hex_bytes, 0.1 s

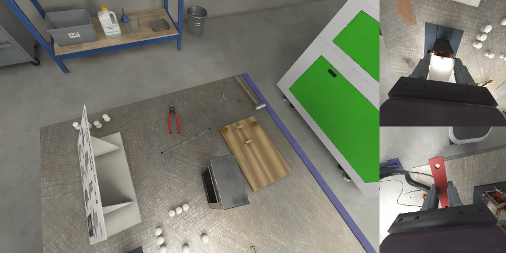R -243 537 -611, -1 100 0, -37 0 93, 25. L -160 589 -230, 2 100 0, 92 -2 39, 58. Base. Camera 755, 8 89 44, 100 -9 0

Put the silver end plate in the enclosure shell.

800800800800800800FDC8008008008008008007C3800800800
